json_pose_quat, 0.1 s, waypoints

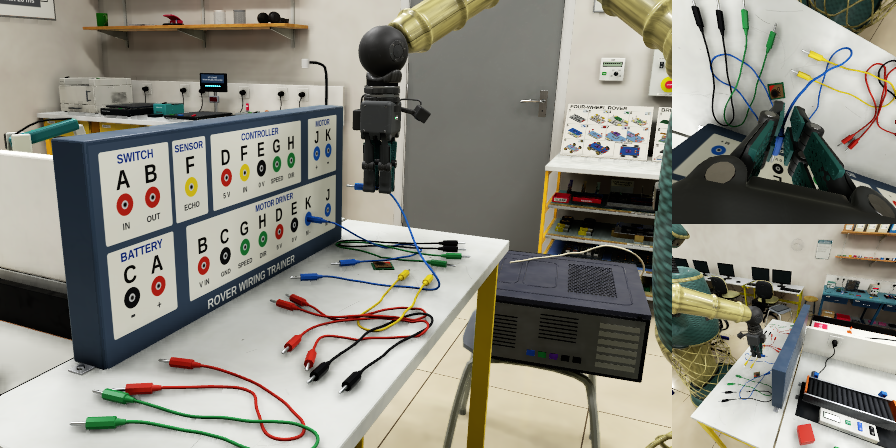R 648 -158 1018, 0 1 -100, -11 99 1, 12. Camera 225 888 1233, 42 -87 -25, -90 -44 1
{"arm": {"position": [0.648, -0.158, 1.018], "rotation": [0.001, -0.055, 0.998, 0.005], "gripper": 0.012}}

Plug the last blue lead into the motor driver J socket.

{"arm": {"position": [0.666, -0.209, 1.019], "rotation": [-0.001, -0.025, 1.000, 0.000], "gripper": 0.000}}
